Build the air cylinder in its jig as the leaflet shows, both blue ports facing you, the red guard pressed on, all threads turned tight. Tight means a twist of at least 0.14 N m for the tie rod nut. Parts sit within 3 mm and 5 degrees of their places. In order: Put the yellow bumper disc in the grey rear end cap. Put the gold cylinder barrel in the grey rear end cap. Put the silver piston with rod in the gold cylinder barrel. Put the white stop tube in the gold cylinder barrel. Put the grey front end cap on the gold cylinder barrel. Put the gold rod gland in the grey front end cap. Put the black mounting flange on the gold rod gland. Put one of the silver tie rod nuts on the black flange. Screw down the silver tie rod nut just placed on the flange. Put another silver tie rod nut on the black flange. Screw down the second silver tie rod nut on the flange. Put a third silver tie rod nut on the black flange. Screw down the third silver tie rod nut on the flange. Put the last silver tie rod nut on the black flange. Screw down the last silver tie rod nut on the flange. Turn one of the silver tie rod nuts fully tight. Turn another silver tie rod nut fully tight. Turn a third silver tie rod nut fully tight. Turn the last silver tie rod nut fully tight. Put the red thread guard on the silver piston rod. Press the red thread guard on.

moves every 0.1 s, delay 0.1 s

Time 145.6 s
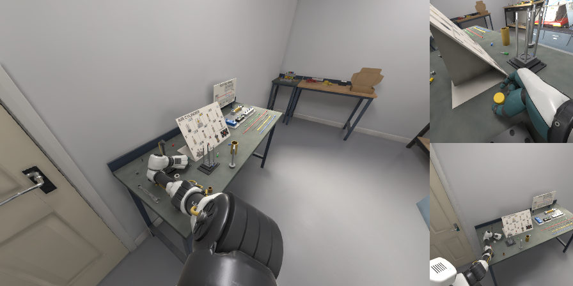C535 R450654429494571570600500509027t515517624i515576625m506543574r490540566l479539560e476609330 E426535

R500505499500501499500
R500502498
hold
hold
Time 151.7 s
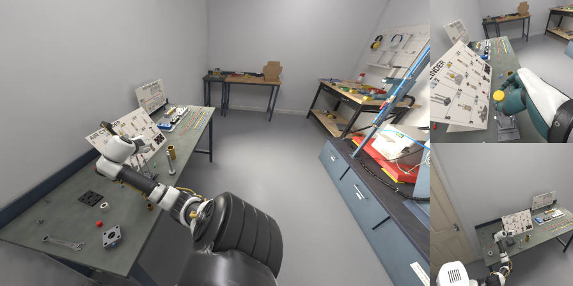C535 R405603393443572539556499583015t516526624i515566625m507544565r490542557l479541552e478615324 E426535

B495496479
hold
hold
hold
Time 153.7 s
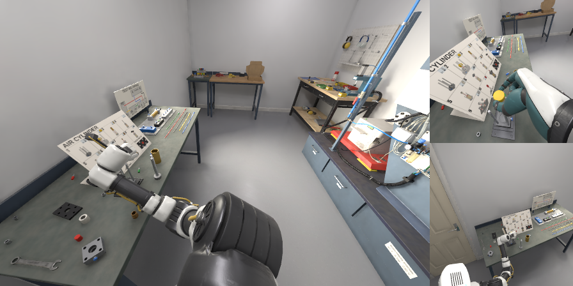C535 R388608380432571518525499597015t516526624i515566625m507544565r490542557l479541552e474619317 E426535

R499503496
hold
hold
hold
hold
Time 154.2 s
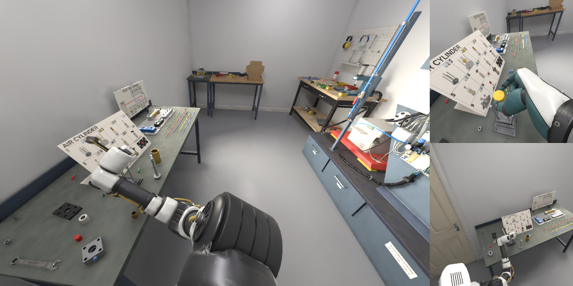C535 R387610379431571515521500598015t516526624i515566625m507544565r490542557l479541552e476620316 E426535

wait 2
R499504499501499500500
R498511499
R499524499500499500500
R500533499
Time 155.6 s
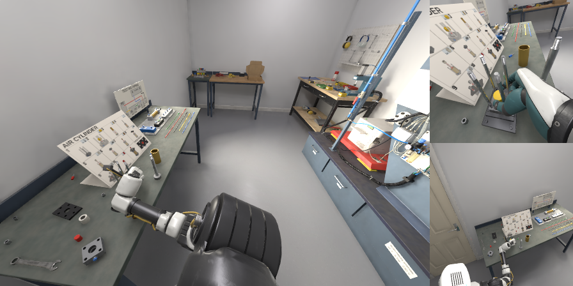C535 R387645379431571514520500598014t516527624i516567625m507545563r490543557l478541551e484627308 E426535

R500507498
Rt501512497
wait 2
Rt501506499i501493499
Rt500501500i500499500
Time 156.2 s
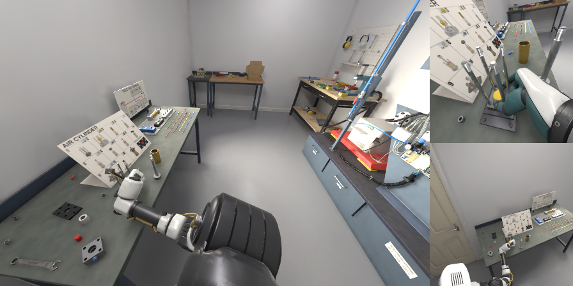C535 R386647379431571514520499598014t516527624i515566625m507545563r490543556l478541551e484627308 E426535

Rt500498500i500502500
Rt500496500i500504500
Rt500489500i500510500m500499503r500499502l500499501
R501497499t499488500i500513499m500500504r500497503l500499504
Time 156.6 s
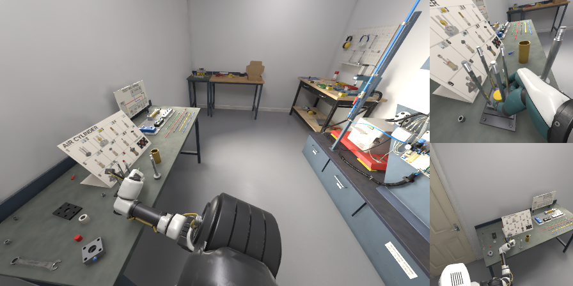C535 R386647379431571514520500598019t516524624i515571626m507545563r490543556l478541551e484627308 E426535

Rt499491500i500510499m500499506r500498506l500499503
Ri500503500m500500507r500499504l501499506
Rr500500503
Rm500499505r500500502l501499504
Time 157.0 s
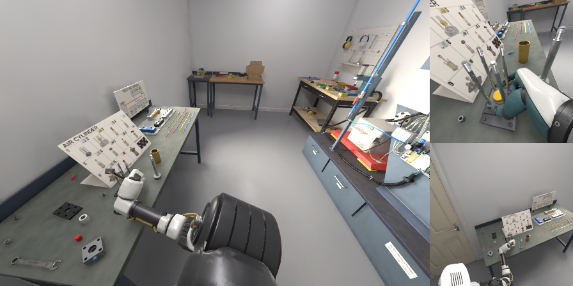C535 R387647379431571514520500598034t515513624i515581625m507544570r490540562l479540556e484627308 E426535

Rr500500502l500500502
Rr500500502l500500501
Rr500500502
Rr500500502
hold
R501498499t500496500i500504500
R505495498
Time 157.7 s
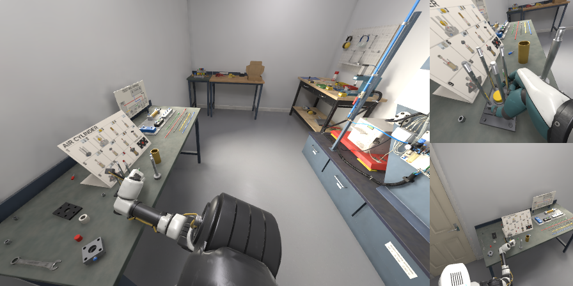C535 R387647379431571514520500598034t515513624i515580625m507543574r490540566l479539559e484627308 E426535

R511492496
R521484495
R528476494500500499500
R527463498500499495500
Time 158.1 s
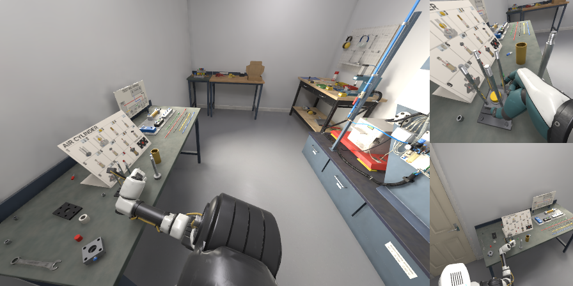C535 R392643378431571515520499598039t515509624i515584625m507543574r490540566l479539559e492628310 E426535

R522453504500498491500
R513447513500498489500
R507447521500498488500
R503453530499497490500
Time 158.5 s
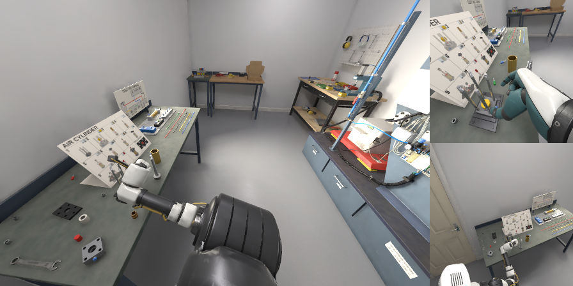C535 R400626381439578513518497598039t515509624i515584625m507543574r490540566l479539559e491622322 E426535

R504462538499496493500
R507477546499495498500
R511491550499495503500
R515505551499494506500
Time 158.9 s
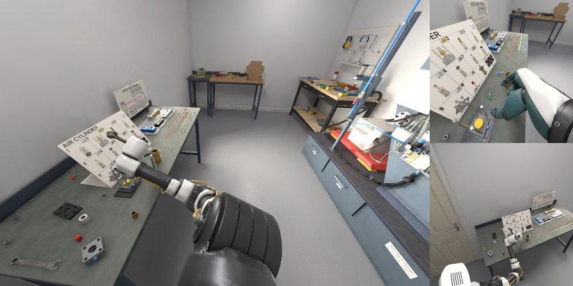C535 R402614394445583509512497599039t515509624i515584625m507543574r490540566l479539559e490612333 E426535

R517514550499493508500
R518519548500493509500
R518521546500493509500
R518522542500493508500
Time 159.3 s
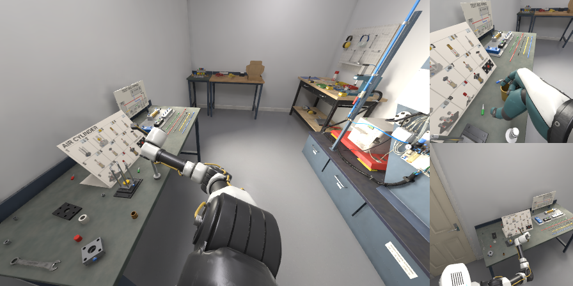C535 R407619414437578502503500600039t515509624i515584625m507543574r490540566l479539559e502602344 E426535

R516520537500494507500
R513515526501496505500
R508509516501498503500
R504504506
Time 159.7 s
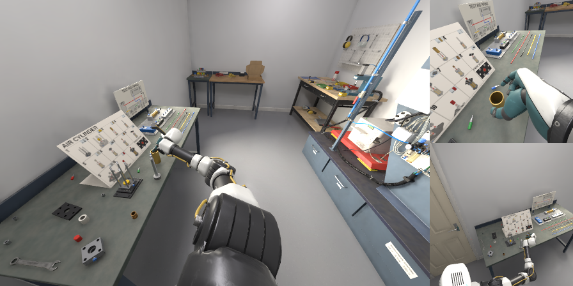C535 R413626429430572496495500600039t515509624i515584625m507543574r490540566l479539559e505598346 E426535

hold
hold
hold
hold
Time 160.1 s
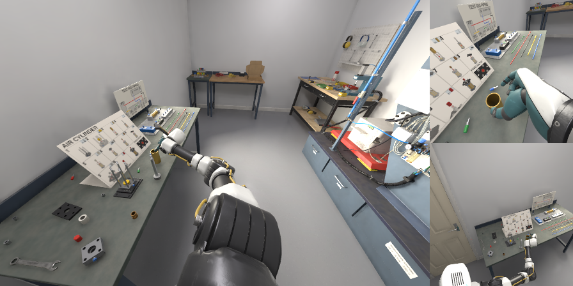C535 R414628431430571496494500600039t515509624i515584625m507543574r490540566l479539559e504598347 E426535

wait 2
R499501498
R497505498
R493511498500500501500
R491516498
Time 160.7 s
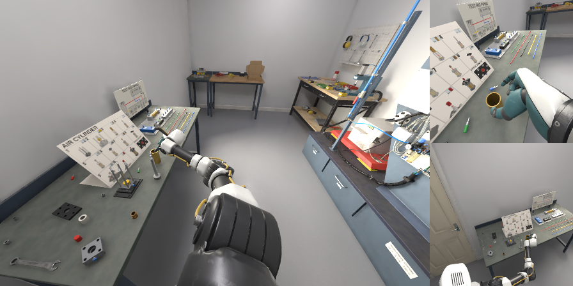C535 R413630431430571496494500600039t515509624i515584625m507543574r490540566l479539559e501599346 E426535

R489518497
R490516497
R492512497
R495508498
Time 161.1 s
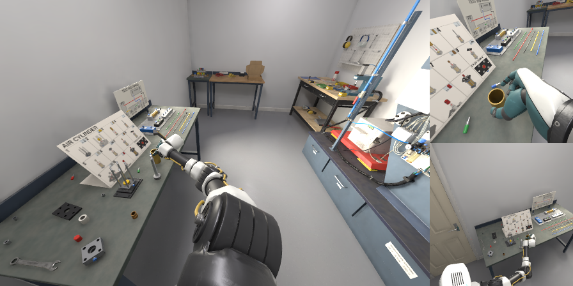C535 R409636430429570496494500600039t515509624i515584625m507543574r490540566l479539559e496602343 E426535

R498503498
hold
hold
hold
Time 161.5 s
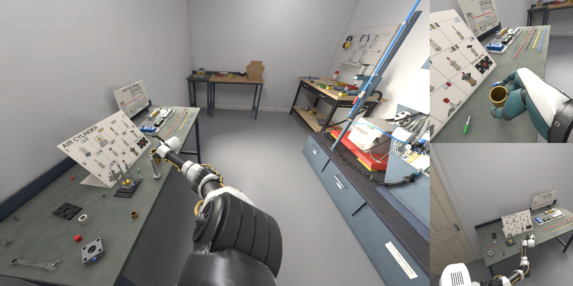C535 R408639430429570496494500600039t515509624i515584625m507543574r490540566l479539559e492603342 E426535

Rt500506500i500495500
hold
Rt500506500i500495500
Rt500504500i500495500
Rt500503500i500495500
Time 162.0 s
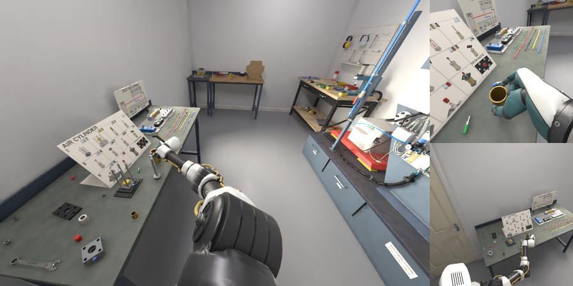C535 R408639430429570496494500600030t515516624i515578625m507543574r490540566l479539559e493603342 E426535

Rt500503500i500495500
Rt500504500i500495500
Rt500502500i500497500
Rt501509499i501491498m500500498r500500498l500500499
Rt501515498i501485497m500500497r500500497l500500497
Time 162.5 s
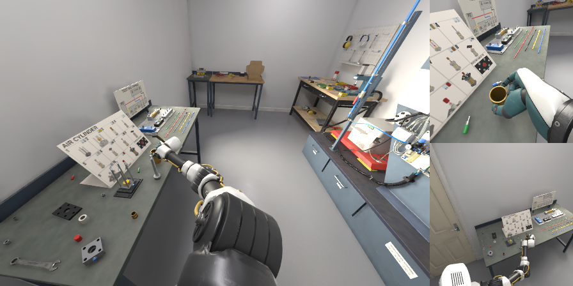C535 R408639430429570496494500600027t515517624i515575626m507543574r490540566l479539559e493603342 E426535

Rt501517497i502483496m500500497l501500497
Rt501519496i502483496m500500497r500500497
Rm500500497r500500497l501501498
Rm500500497l500500498
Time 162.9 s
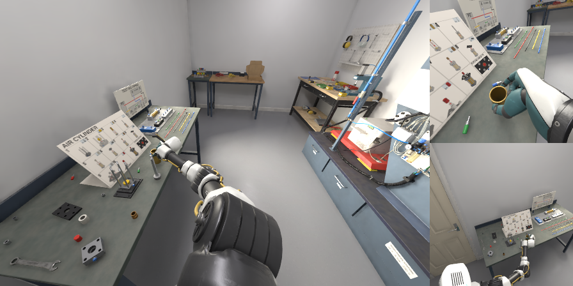C535 R408639430429570496494500600025t515518624i515573625m507543569r490540561l479540555e493603342 E426535

Ri502482496m500500497r500500497l500500498
Rm500500497l500500498
R501492498m500500497r500501497l500501498
R500485497500501500500
R498472493m500501498l500501498
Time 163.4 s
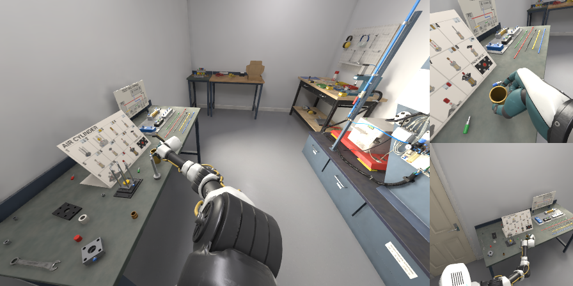C535 R408638430429570496495500600025t515518624i515573625m507543565r491541558l479540553e493603342 E426535

R494464486499502500500m500501498r499501499
R487459475499505499500
R482460466499507499500
R478461460500508499500m500501499r500501499l500501499
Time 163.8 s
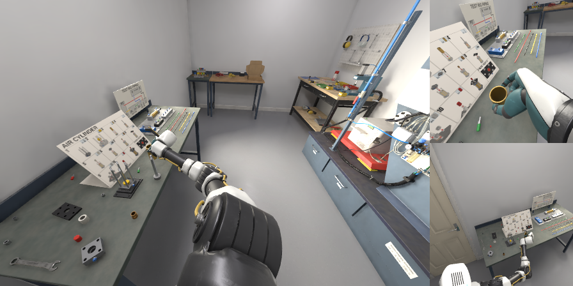C535 R403623422430571500501501600026t515518624i515573625m507544563r490542557l478541551e496603342 E426535

R478461459499507500500
R479462460499507500500
R480461461499507500500
R482460461499508500500
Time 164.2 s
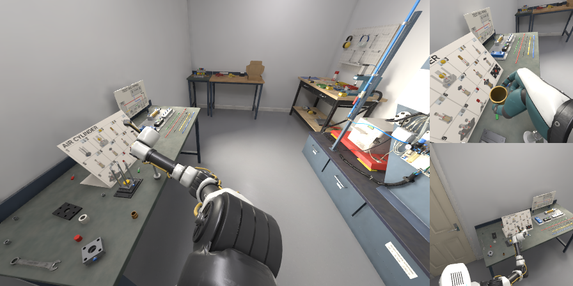C535 R396610409430571506510502599026t515518624i515573625m507545563r490542556l478542551e491606339 E426535

R483459461498507500500
R486459460498507500500
R488463459499506500500
R491477457502504501500
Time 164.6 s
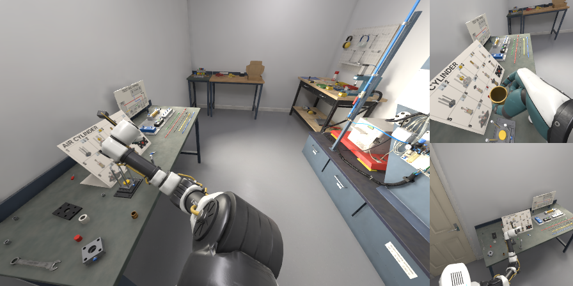C535 R389595394431572512521504598026t515518624i515573625m507545563r490542556l478542551e476608332 E426535

R494490458503501501500
R498501467503500500500
R500503479503499500500
R500503490
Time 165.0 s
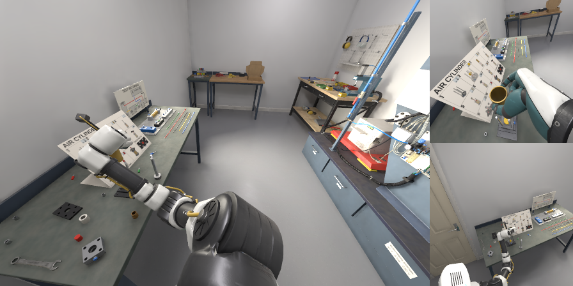C535 R387592380431571516523500597026t515518624i515573625m507545563r490542556l478542551e468613320 E426535

hold
hold
hold
hold
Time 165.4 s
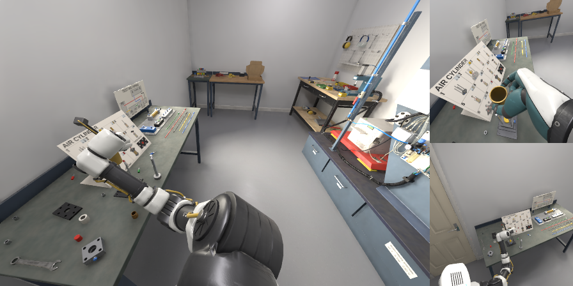C535 R387593379431570516522499598026t515518624i515573625m507545563r490542556l478542551e468614319 E426535

hold
hold
R500502498
R499508498499500499500
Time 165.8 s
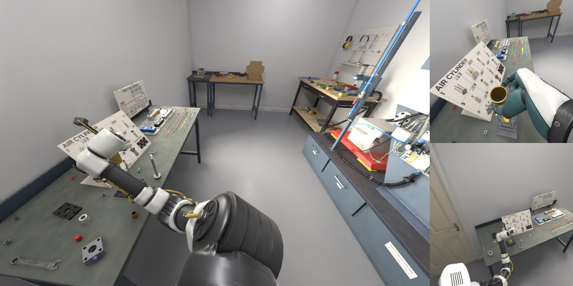C535 R387593379431570516522499598026t515518624i515573625m507545563r490542556l478542551e468614319 E426535

R500514498
R500517498
R501525498
R501534498
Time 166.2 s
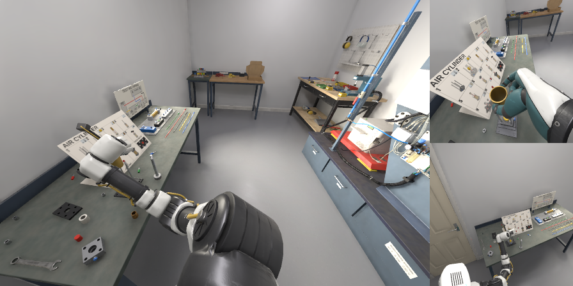C535 R386601379431571515522500598026t515518624i515573625m507545563r490542556l478542551e471617317 E426535

R501540499
R501541499
R501540499
R501539498
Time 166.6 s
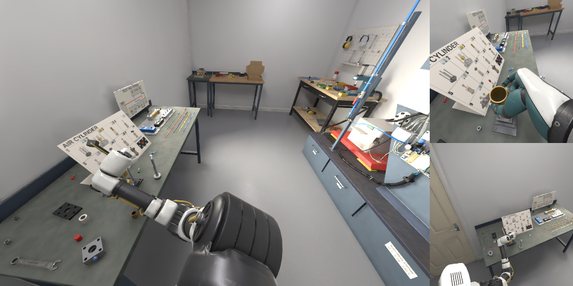C535 R386616379432571515522500598026t515518624i515573625m507545563r490542556l478542551e476621315 E426535

R500532498
R500524498
R501514499
R501510499
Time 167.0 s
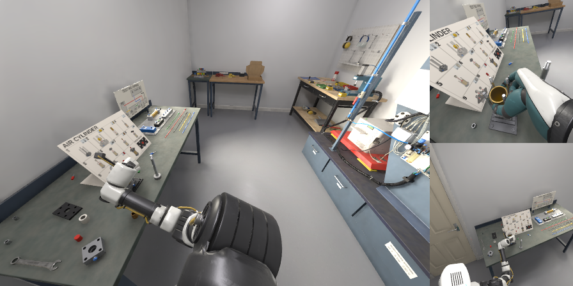C535 R386629379432571516522500598026t515518624i515573625m507545563r490542556l478542551e480625311 E426535

R500504499
hold
hold
Rt501513498i501487498r500501500
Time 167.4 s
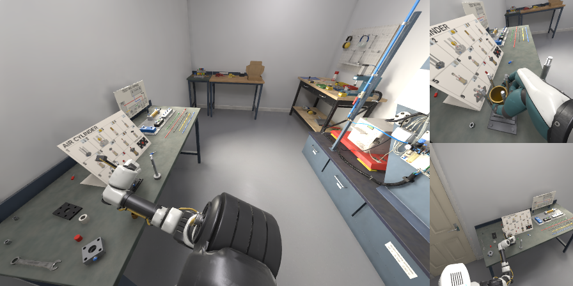C535 R386631379431571516522500598026t515518624i515574625m507545563r490543556l478542551e481625311 E426535

Rt500504499i500495499r500501500
Rt500499500i500501500r500499500
Rt500497500i500503500r500499500
Rt500495500i500504500
Rt500493500i500507500m500499505r500499504l500498504
Rt500496500i500505500m500498507l500499503
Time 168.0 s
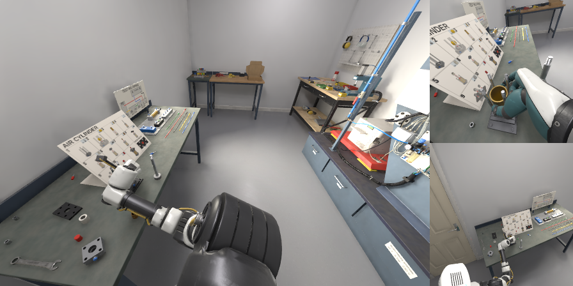C535 R386631379431571515522500598032t515514624i515578625m507545563r490542556l478542551e481625311 E426535

Rm500499508r500499507l501498506
Rm500500506r500499505l500499502
Rm500500505r500499504l500500502
Rr500500502l500500502
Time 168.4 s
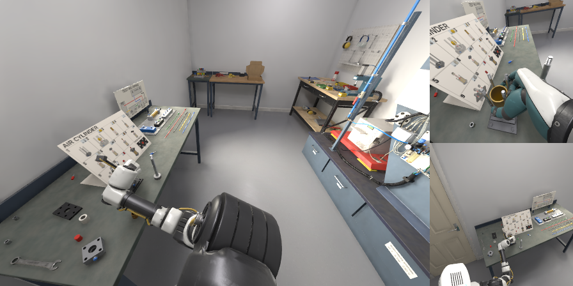C535 R386631379431571515522500598036t515511624i515582625m507544572r490540563l478540556e481625311 E426535

Rr500500502
hold
Rl500500502
R503496498
R508494497
R516489495l501499501
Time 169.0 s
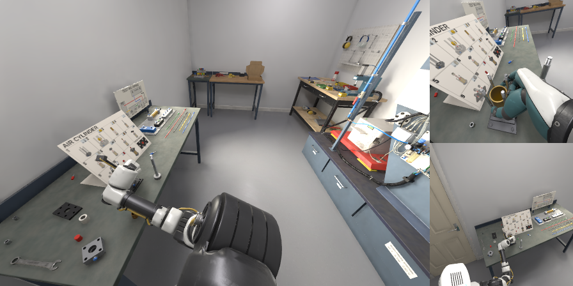C535 R387630378431571516522500598036t515511624i515582625m507543574r490540566l478540559e482625311 E426535

R524482494
R528477497500498497500
R527476503499495492500
R521479509498493487500
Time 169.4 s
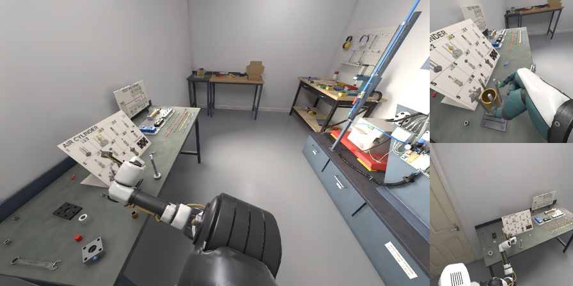C535 R396624378433573514521500598036t515511624i515582625m507543574r490540566l479539560e488625315 E426535

R515482515498493485500
R512483518498492484500
R515481521498492483500
R521477523498493483500
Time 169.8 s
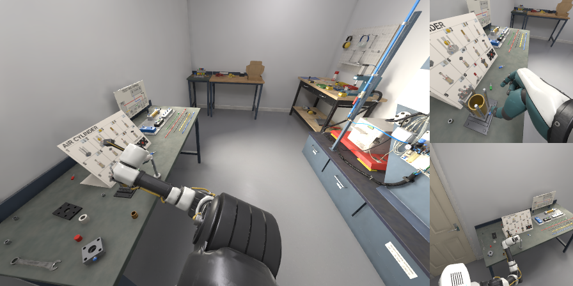C535 R404617385451587505509500600036t515511624i515582625m507543574r490540566l479539560e491616330 E426535

R527475524498494483500
R530477522499493484500
R530481519500493485500
R525486515501494488500
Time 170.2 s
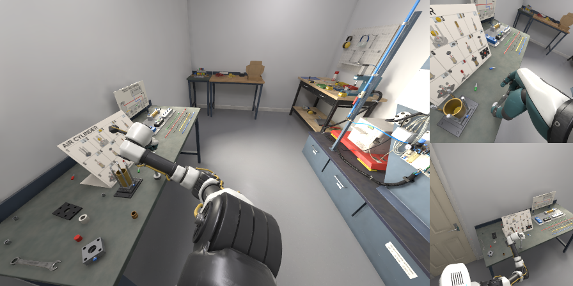C535 R416609394471596499499500600036t515511624i515582625m507543574r490540566l479539560e495604342 E426535

R517491509501496491500
R509494504501498495500
R504496501500499498500
hold
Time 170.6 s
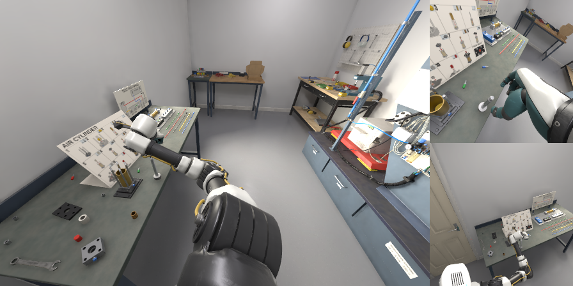C535 R421607396479598499495500600036t515511624i515582625m507543574r490540566l479539560e498600345 E426535

hold
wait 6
R499499499
hold
hold
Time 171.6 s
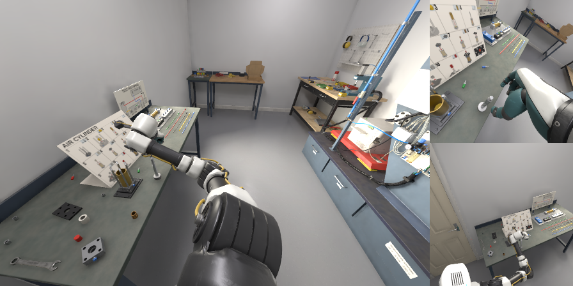C535 R421607397479598499495500600036t515511624i515582625m507543574r490540566l479539560e498600345 E426535

hold
R499504498t500506500i500494500
R498511498t500512500i500488500
R496519498t500512500i500488500
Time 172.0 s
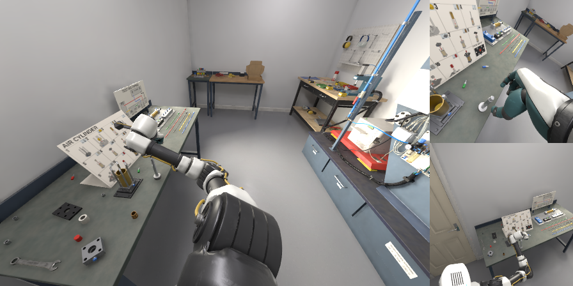C535 R420609397479598499495500600029t515516624i515576625m507543574r490540566l479539560e498601344 E426535

R494523498t500510500i500495500
R495522498t500502500i500496500
R496515499t500502500i500497500
R499507499t501500500
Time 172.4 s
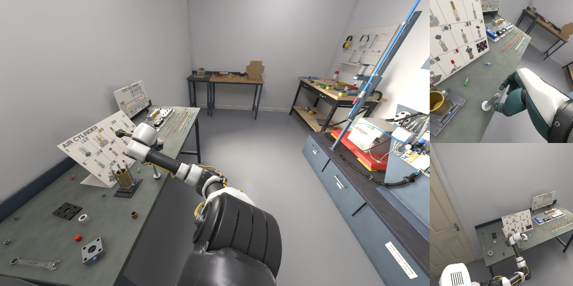C535 R418617396479598499495500600017t515524624i515570626m507543574r490540566l479539560e497605341 E426535

Rt501507499i501492498m500500499r500500499l500501498
R500499498t500502499i500496499m499500500r499500500l500500499
Rt500508498i501492498m500500498r500500498l500500498
Rt499498501i499504501m500500501r500500501l500500501
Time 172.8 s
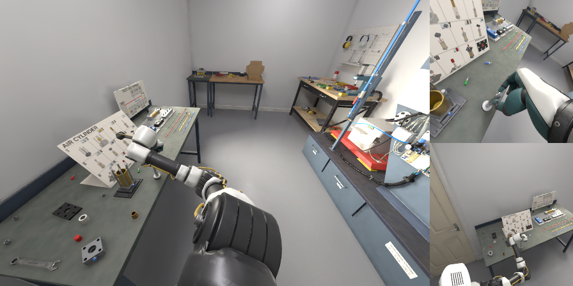C535 R418619396479598499495500600009t515529623i516563624m506543573r490540565l479539559e496606340 E426535

Rt500501501i500500501m500500501
Rt500500501i500500501
Rt500504500
Rt500504500i500496500
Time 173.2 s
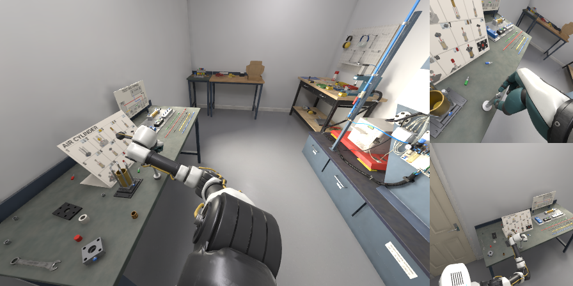C535 R418619396479598499495500600009t515529624i516563625m506543574r490540566l479539560e496606340 E426535

Rt500504500i500496500
Rt500503500i500496500
Rt500504500i500496500
Ri500496500
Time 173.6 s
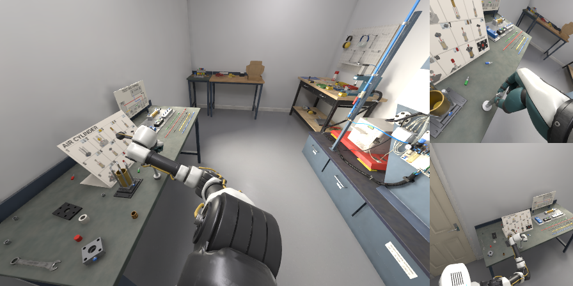C535 R418619396479598499495500600002t515534624i516559625m506543574r490540566l479539560e496606340 E426535

Rt500499500i500499500
Rt500504499i501496499m500500499r500500499
Rt501509497i502491496m500500497r500500497l500500497
Rt501513496i502488495l501500497
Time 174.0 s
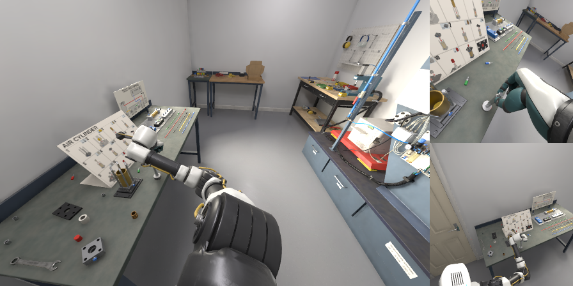C535 R418619396479598499495500600000t515535624i516557625m506544573r490540565l479539559e496606340 E426535

Rm500500497r500500497
Rt501512496i502488496m500500497r500500497l501501498
Rm500500497r500500497l501500498
Rt502513496m500500497r500500497l500500498
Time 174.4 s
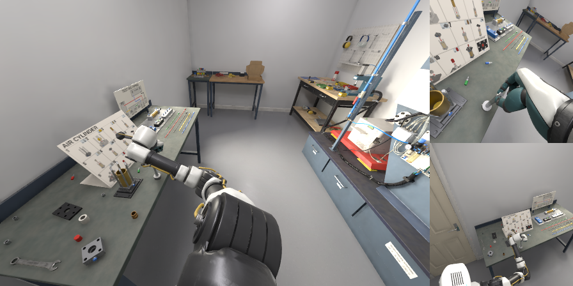C535 R418619396479598499495500600000t515536624i517556625m506544569r490540561l479540556e496606340 E426535

Rm500500497r500500497l500500498
R501497499m500500497l500500498
R501495499i501487495m500500497r500501498l500501498
R501491499m500500497r500501498l500501498
